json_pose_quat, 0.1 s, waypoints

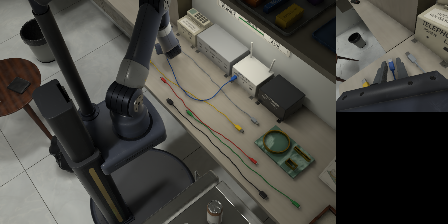R 429 356 53, 23 74 -63, 96 -29 0, 25. Camera -165 -816 1418, 24 51 -83, 84 -54 -9
{"arm": {"position": [0.429, 0.356, 0.053], "rotation": [0.254, -0.727, -0.537, -0.344], "gripper": 0.025}}

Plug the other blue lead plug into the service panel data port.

{"arm": {"position": [0.425, 0.363, 0.040], "rotation": [0.252, -0.727, -0.537, -0.345]}}
